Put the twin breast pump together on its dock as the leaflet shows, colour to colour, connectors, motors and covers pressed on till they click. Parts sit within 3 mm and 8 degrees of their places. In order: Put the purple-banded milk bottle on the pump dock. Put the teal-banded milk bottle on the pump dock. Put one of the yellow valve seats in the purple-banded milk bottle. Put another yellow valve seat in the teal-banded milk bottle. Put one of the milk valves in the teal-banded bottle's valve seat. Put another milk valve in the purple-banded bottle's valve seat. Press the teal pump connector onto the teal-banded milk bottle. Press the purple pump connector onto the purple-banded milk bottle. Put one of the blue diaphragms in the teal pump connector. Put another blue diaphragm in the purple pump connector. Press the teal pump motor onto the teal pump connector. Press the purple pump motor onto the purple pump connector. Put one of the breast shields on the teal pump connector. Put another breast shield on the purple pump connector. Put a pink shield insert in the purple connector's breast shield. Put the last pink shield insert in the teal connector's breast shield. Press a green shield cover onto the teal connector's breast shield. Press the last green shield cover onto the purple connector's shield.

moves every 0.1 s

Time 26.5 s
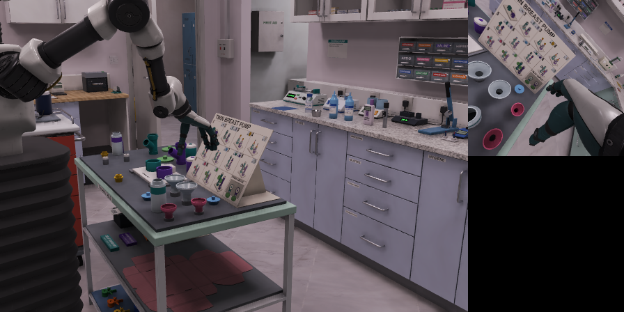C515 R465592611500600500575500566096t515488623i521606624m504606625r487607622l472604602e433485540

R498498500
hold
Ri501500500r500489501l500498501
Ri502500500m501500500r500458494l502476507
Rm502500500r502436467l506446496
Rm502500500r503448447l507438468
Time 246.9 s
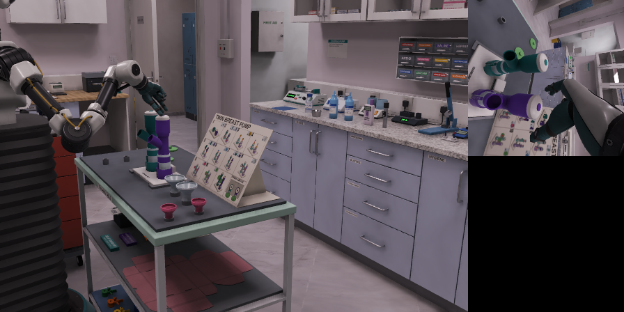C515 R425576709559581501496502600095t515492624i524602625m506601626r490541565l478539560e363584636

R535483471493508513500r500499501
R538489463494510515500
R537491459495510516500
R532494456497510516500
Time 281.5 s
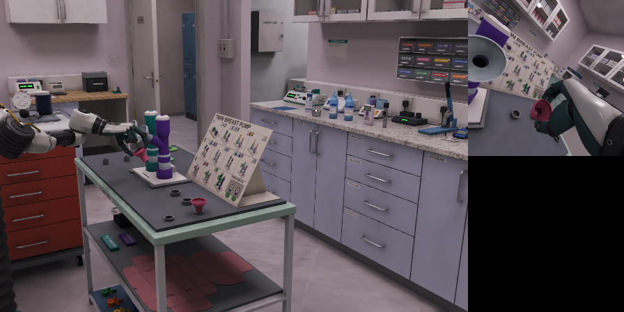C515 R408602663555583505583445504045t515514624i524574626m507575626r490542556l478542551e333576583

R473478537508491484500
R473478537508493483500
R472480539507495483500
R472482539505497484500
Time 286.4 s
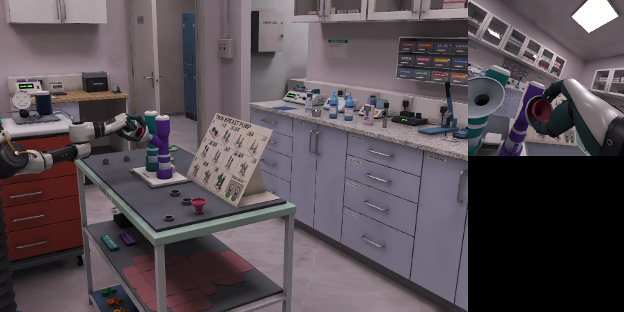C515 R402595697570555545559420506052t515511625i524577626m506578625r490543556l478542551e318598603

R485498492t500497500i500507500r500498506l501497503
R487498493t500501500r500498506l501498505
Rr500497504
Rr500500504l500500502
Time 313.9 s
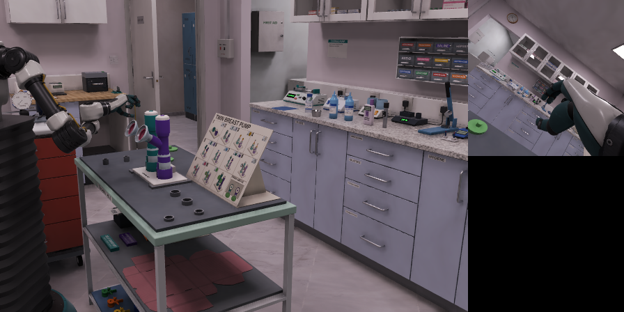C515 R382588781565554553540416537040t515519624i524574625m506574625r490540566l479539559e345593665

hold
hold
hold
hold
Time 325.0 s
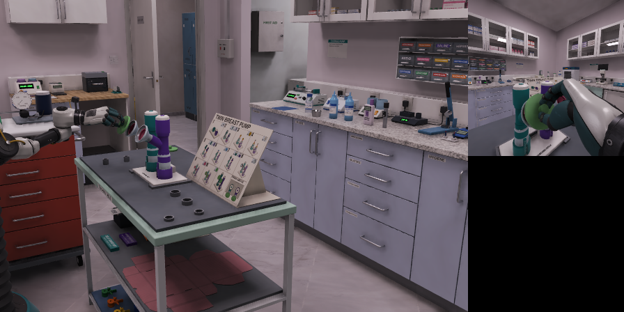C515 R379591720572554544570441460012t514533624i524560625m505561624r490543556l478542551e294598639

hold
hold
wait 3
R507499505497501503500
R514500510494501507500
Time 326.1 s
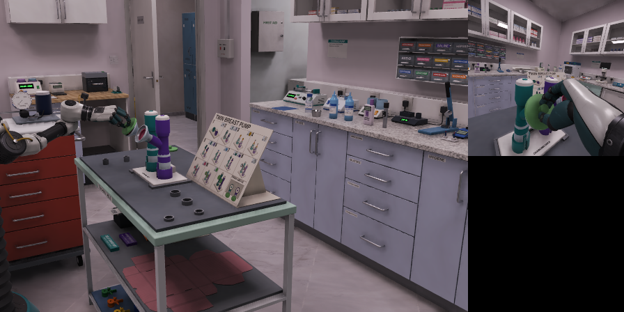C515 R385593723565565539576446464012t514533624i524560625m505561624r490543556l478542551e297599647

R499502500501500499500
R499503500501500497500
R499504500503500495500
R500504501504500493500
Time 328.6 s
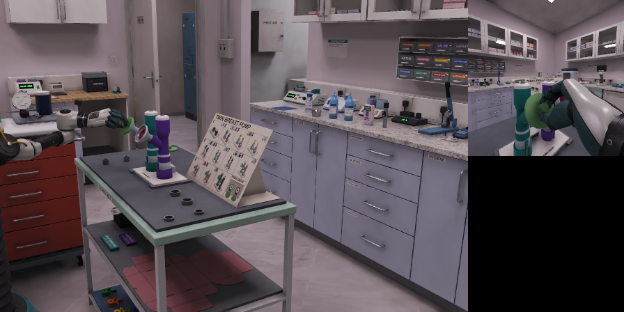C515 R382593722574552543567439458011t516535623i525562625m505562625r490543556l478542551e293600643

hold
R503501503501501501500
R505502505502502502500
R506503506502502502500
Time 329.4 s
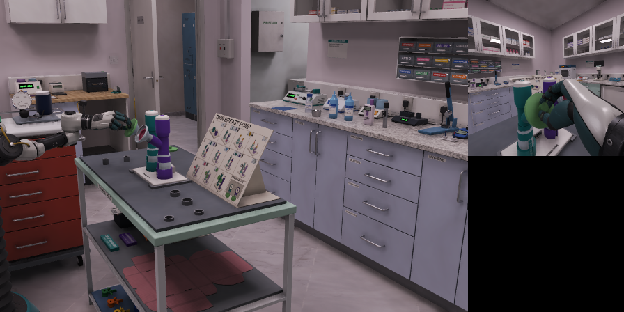C515 R385596724575551543567442453011t516535623i525562625m505562625r490543556l478542551e293601648

hold
hold
Rt503519493i497489497
hold
Rt501510497i499494498m500495498
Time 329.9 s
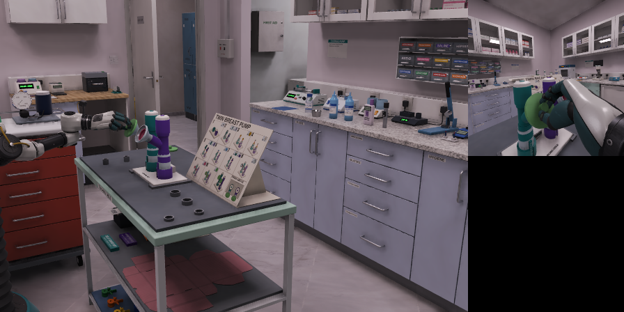C515 R385596724575551543567442452012t516535623i525562626m505562625r490543556l478542551e293601648

R501500501t499500500i500500499m500499500
Rt500498500i500502500m500502500
Rt500496500i500504500m500504500
R499500501t499488501i500510500m500511500r500499502l500499501
R499499501t499484501i499511500m501512500r500499504l501497503
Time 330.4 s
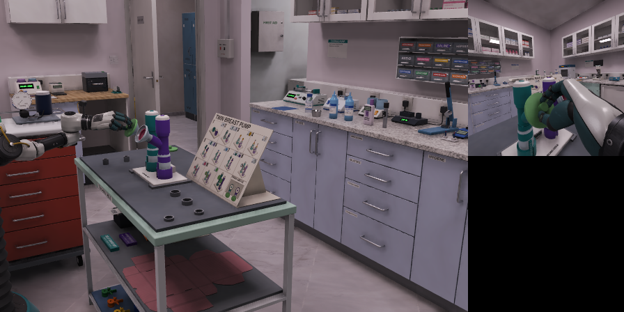C515 R385596724575551543567443452019t516533623i525567625m505566625r490542556l478542551e293601648

R498498500t498483501i499508500m502512500l500499504
R497497500t498485501i499502500m502508500r500499506l501499503
R497497500t499490500i499499500m501501500l501499506
R497497500t500498500m500497500r500499505
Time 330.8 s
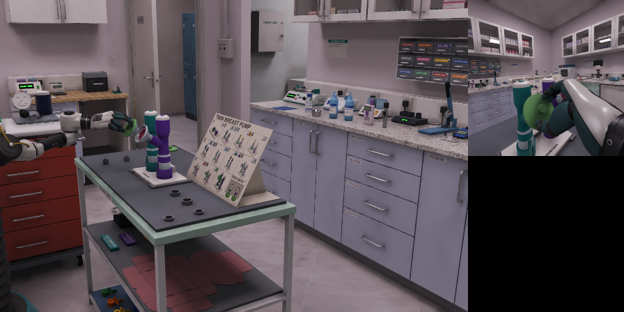C515 R385595724575551543567443452047t514514624i524575626m507578625r490541563l478539556e293601648

Rt501505500i500499500m500495500r500499503
Rt501506500r500500502
R499498501t500505500r500500501
R499498501500500501500t500504500i500494500m500495500
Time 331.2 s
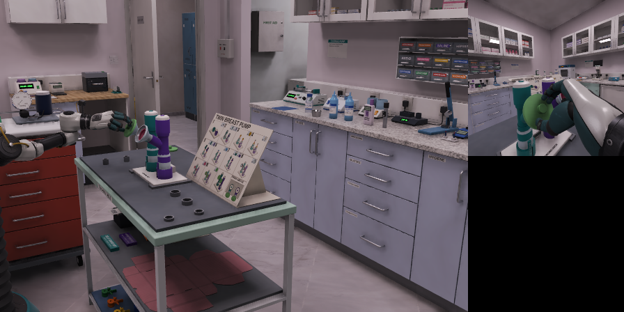C515 R384595723575551543567442452039t515519624i524574626m507573625r490540566l479539559e293601647

R500498503499501503500t500504500
R500497504497501504500t500504500i500494500m500495500
Rt500504500i500494500m500495500
R499498502t500504500i500494500m500495500
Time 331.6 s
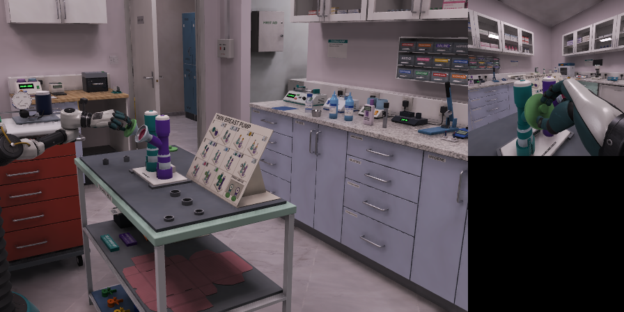C515 R385595724573555541568444453028t515523624i524567626m507567625r490540566l479539559e293602650

Rt500504500i500494500m500495500
Rt500504500i500494500m500495500
Rt500504500i500494500m500495500
Rt500504500i500493499m500495500
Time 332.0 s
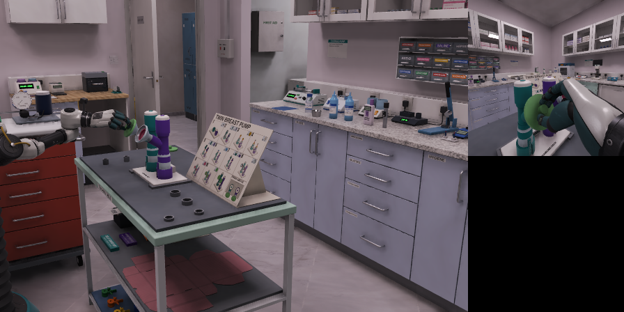C515 R384595724573555541568444453018t515528624i524560626m507562625r490540566l479539559e293602650

R500500501t500504500i499498499m500495500
Rt500504499i499496499m500498499
Rt501513496i498493497m499495497r500500498l500501498
Rt502520493i498488496m499491495r500500497l501500497
Rt502522492i497487495m499490495
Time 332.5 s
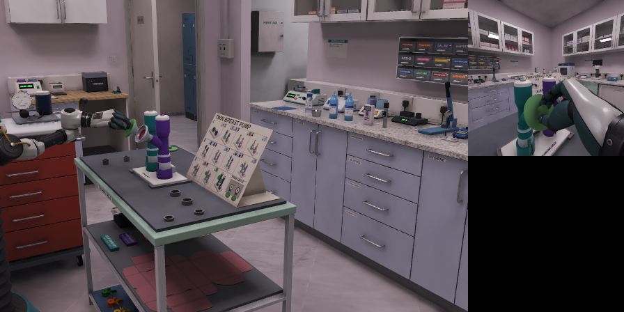C515 R385595724573555541568444453013t516530624i524558626m506559625r490540564l479539557e293602650

R500498498501499501500r500500497l501500497
R502497495502497501500i497487495m499490495r500500497
R503496495502497501500l500500498
R501498499r500500497l500500498
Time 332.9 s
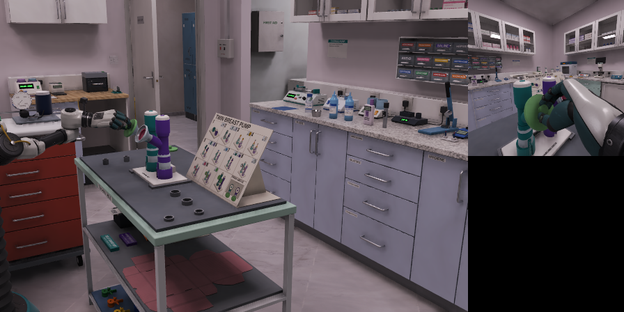C515 R386595723571555544570446454012t515531624i524558626m505559625r490540561l479539555e295600646

R499498503
R499499503t502520493r500501497l500501498
hold
hold
Rm500490496r500501498l500501499
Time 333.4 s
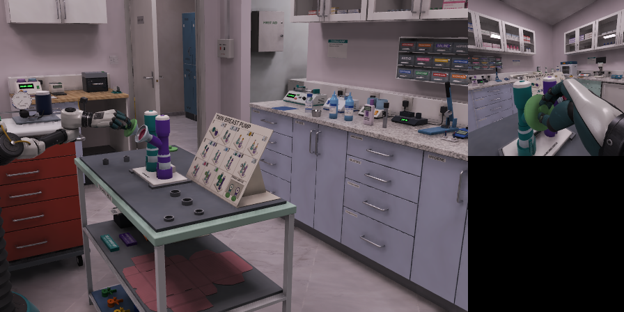C515 R386595723571555544570446454012t515531624i524558625m505559625r490541558l479540552e295600647

hold
Rt501511497i499493498m500495498r500500499
Rt499500500i500499500m500500499r500499501l500499501
Rt500498500i500502500m500502500
Rt500496500i500504500m500504500r500500501
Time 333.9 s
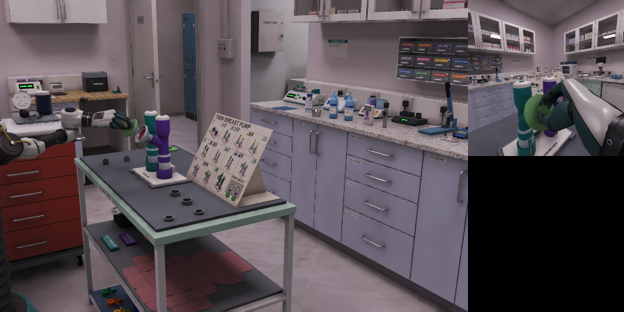C515 R386594723571555544570446454015t515529624i524559626m506560625r490541557l478540552e295600646

R499499501t500490500i501515499m500511500r500500502l501500502
Rt500489500i500518499m500514500r500498503
R497497500t500493500i500517499m500510500r500499505l500500504
R496496499i499505500m501504500
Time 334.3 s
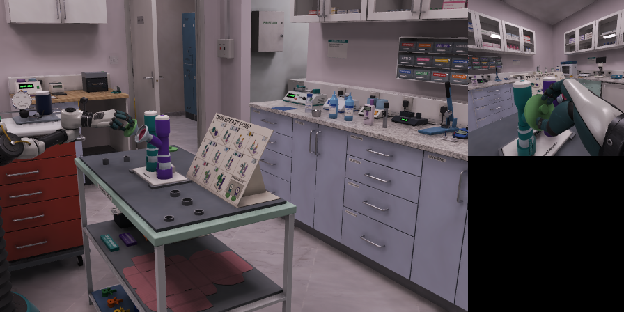C515 R385595723571555544570446454040t515519624i524576625m506573625r491539561l479540555e295600646

R496495499t500501500i499498500l500500503
Ri500496501r500500502
Rr500500502l500500502
R499499500i500499500
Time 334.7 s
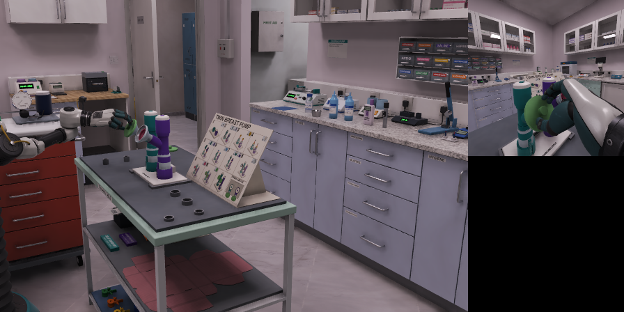C515 R385594723571555544570446454039t515520624i524574626m507574625r490540564l478540558e295600646

Ri500499500r500500502l500500501
Rt500504501i500495500m500496501r500501502l501499501
R499501501
R500504502i500495500m500495500
R500504502t500505500i500494500m500494500
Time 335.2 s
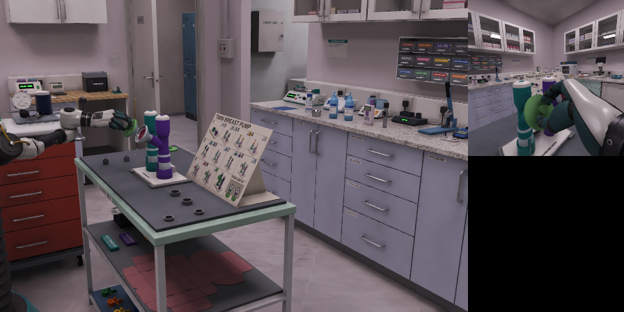C515 R385595723571555544570446454031t515524625i524569625m507570626r490540567l479539559e294600646

R500501501t500506500i500495500m500494500
Ri500494500m500495500
Rt500506500i500494500m500494500
Rt500506500i500494500m500494500
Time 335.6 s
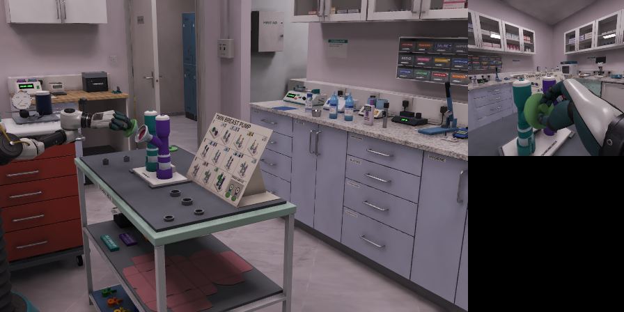C515 R385595723571555544570446454019t515529625i524563626m507563626r490540567l479539559e294600646

Rt500506500i500500499m500494500
Rt500505499i499496499m500498499r500500499
Rt501513496i498493498m499494497r500500497l500501498
Rt502521492i498488497m499490495
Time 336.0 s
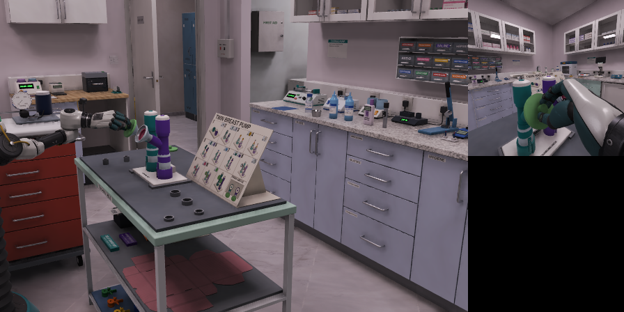C515 R385595723571555544570446454014t515532625i524561626m506561626r490540565l479539558e294600646

Rt502523491i498487496m499489495r500500497l501500497
Rt502524491i498486495m499488494r500500497l501500498
Rt502523491l501500498
Rr499500497l500500498
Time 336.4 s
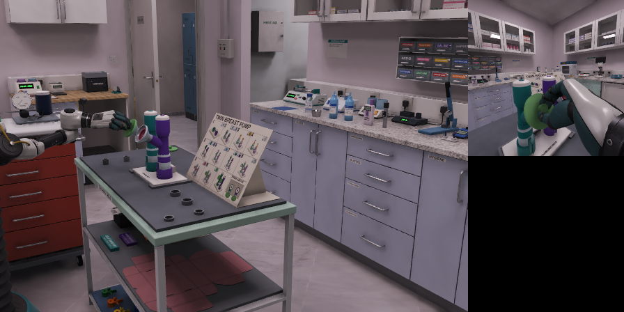C515 R385595723571555544570446454012t515533624i525561626m505560625r491540562l479540556e294600646

R498498502498499498500m500489495r499500497l500500498
R496498503495499496500
R498499503493498495500r500501497l500501498
R501499501494496495500
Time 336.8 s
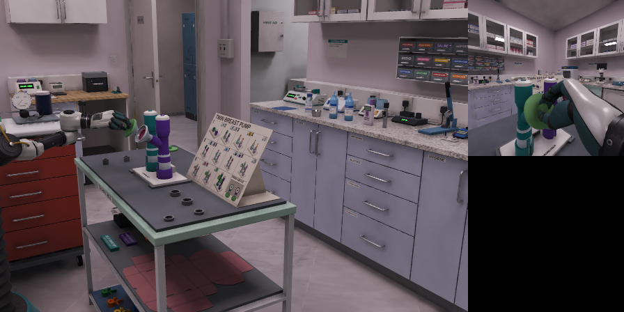C515 R385595724573554542568439459012t515533624i525561626m505560625r490541559l479540553e293601646

R502499500496497497500
Ri497486495r500501498l500501498
hold
R499499501
Rr500502499
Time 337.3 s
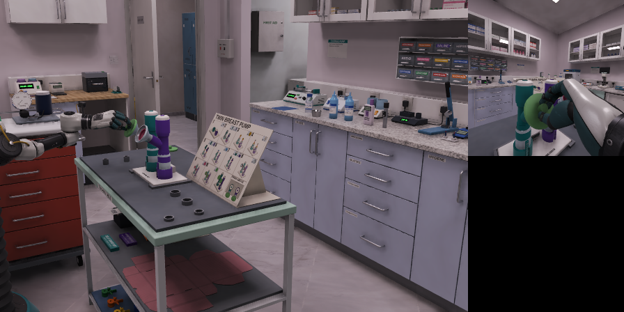C515 R385595724573554542568437462012t515533624i525561626m505560625r490542556l478541551e294600645

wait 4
R500500501t501513496i498492498m500494498
Rt500501500i500499500m500499500
Rt500498500i500502500m500502500
Rt500496500i500504500m500504500
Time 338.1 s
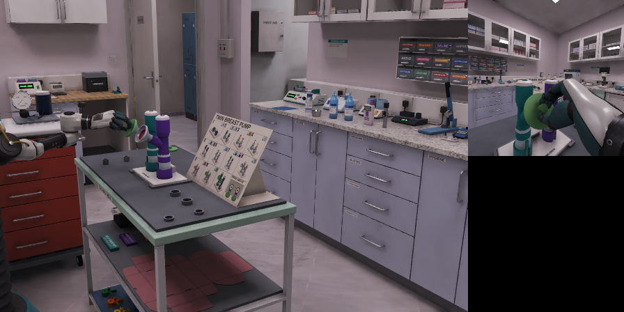C515 R385595723573554542568437462015t515531625i525562626m505562625r490543556l478541551e294600645

R499499501t500492499i500510499m500509499r500499502l500499501
R498498500t500486499i500514499m500514499r500498504l500499503
R497497499t500486500i499513499m501510500r500496505
R496496499t500494500i499505500m501504500r500498506l501499506
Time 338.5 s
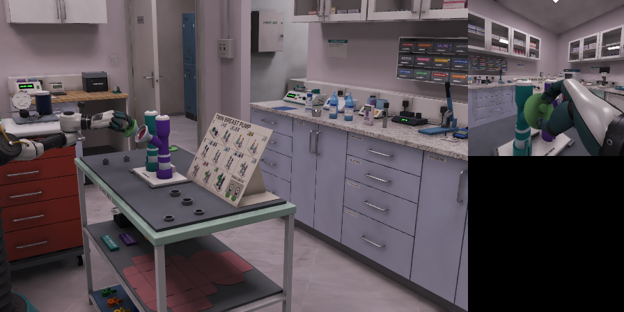C515 R385595723573554542568438462042t515518624i524576625m506574625r490540560l478540554e294600644

Rt500500501i499499501r500500504l500500504
R498497500m500499500r500501503l500500503
Rt500502500i500498500r500500502l500500502
Rr500500502
Rr500500502
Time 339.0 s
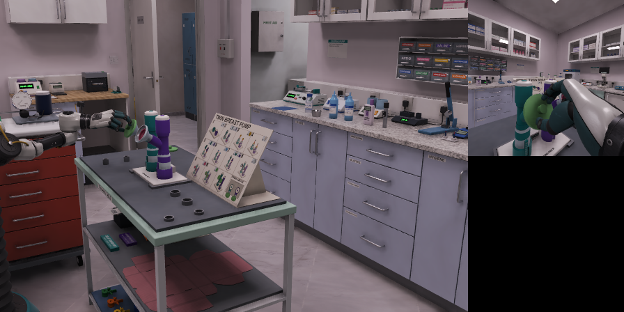C515 R384595723573554542568438462038t515520624i524573625m506573625r490540565l478540558e294600643

R500499501500499500500t500505500i500495500m500496500l501499501
R500500502t500504500
R501501502t500504500i500495500m500496500
Rt500504500i500495500m500496500
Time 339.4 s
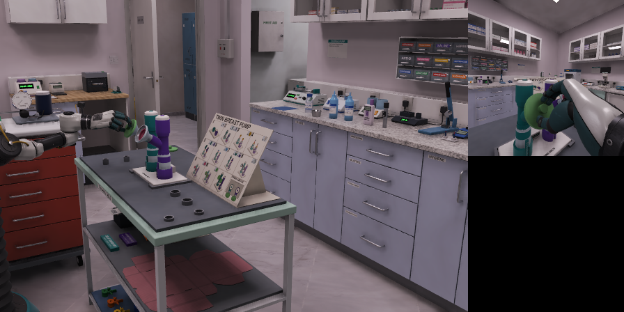C515 R385596723573554543568438462029t515524624i524568625m506569625r490540566l479539559e294599644

Ri500495500m500496500
Rt500504500i500495500m500496500
Rt500504500i500495500m500496500
R499499501t500504500i500495500m500496500
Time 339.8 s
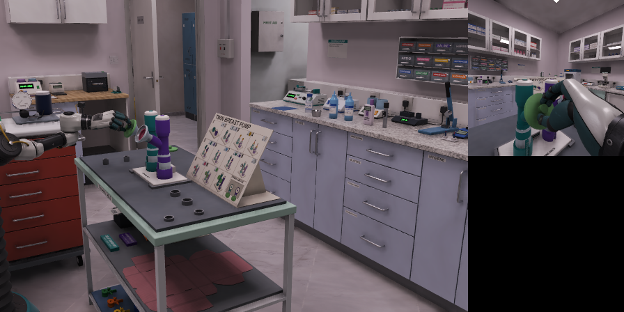C515 R385596723573554543568438462019t515529624i524562626m506564625r490540566l479539559e294599644

Rt500504500i500495500m500496500
Rt500504500i500499500m500496500
Rt500499500m500496500
Rt500502499i499497499m500499500
Rt500510497i498492498m500496498r500500499l500500499
Rt501519494i498489497m500493497r500500497l500500498
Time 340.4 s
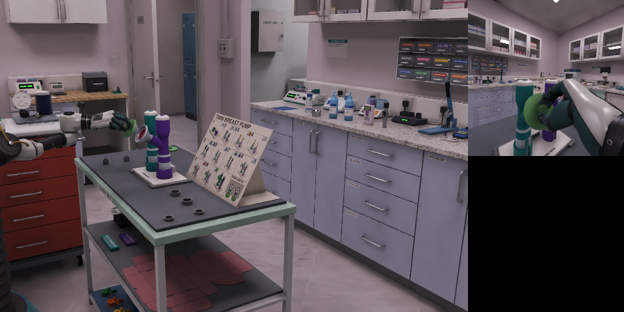C515 R385595723573554543568438462014t515531624i524560626m506561625r490540565l479539559e294600644

R500498501502501501500t502524492i498487496m499490496l501500497
R500496500505503505500r500500497
R500495500508506508500m499490495r500500497l501501497
R500497501509507508500i497487495m500490495
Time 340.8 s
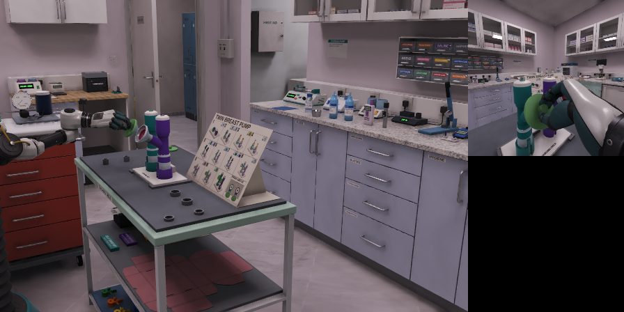C515 R385595723571555543570446454012t515532624i525559626m505560625r491540561l480539555e294600646

R500499502508507506500r499500497l500500498
R500499502505504503500t503522492r499500497l500500498
hold
Rr500501497l500501498
hold
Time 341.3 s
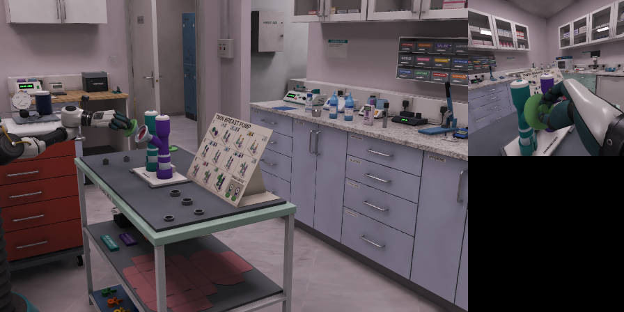C515 R385595723571556543570452447012t515532624i524559626m506560625r490541558l479540552e294601650

Rt503519493i498489496m500492496
R500499501t501508498i499496499m500497499r500500501
Rt500499500i500501500m500501500r500499501l500499501
Rt500497500i500503500m500503500
R499499500t500495500i500505500m500504500
Rt500488500i500515500m500513500r500500503l500500502
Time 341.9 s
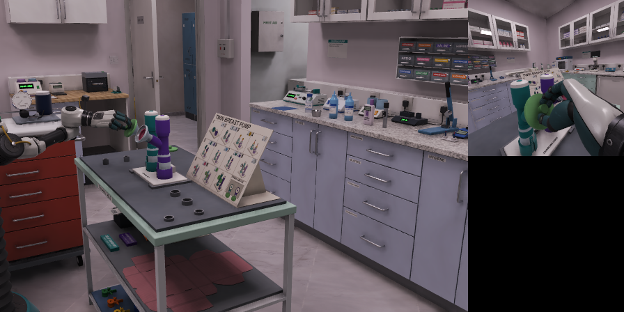C515 R385595723571556543570452447020t515528624i524563626m506564625r490540558l478539553e294601650

R498498500t500490500i500516499r500500504l501499502
R497497500t500494500i499514499m500507500r500499503l501500505
R495496499i499504499r500500502
R496496499i499498500r500500502
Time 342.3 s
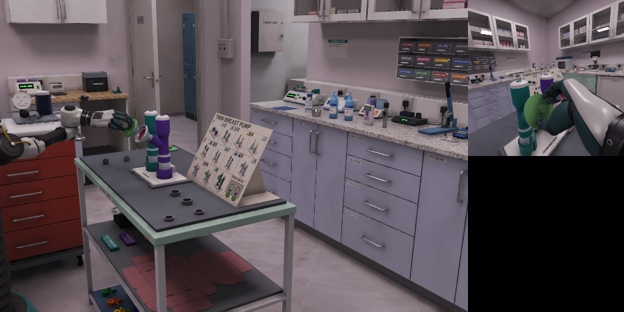C515 R384594723571556543570452448040t514520624i524578625m506573625r490539562l479539558e294601649

Ri500495500r500500502l500500502
Rr500500502
Rr500500502
Rl500500501
R497496499t500499500i500501500m501501500
